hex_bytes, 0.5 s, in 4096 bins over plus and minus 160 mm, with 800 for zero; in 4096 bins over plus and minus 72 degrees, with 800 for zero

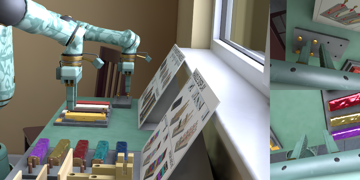R -182 333 1336, 0 100 0, -2 0 -100, 39. L -18 397 1898, 0 100 0, -2 0 -100, 22. Camera 460, 1 21 98, 100 -4 0

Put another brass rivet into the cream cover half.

800800800800800800A568057F9904800800800CCD
